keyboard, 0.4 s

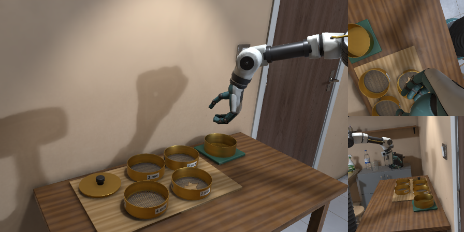R 167 353 987, -73 58 37, 54 81 -21, 27, tips 16 26 123, 21 67 125, 4 69 125, -12 71 122, -27 73 109. Base. Camera 654, 2 36 93, 100 -6 0

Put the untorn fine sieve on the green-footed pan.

> a21 f37 s24 k27 e19 j12 z5 thumb -1 -6 2 index 0 5 1 middle 0 2 0
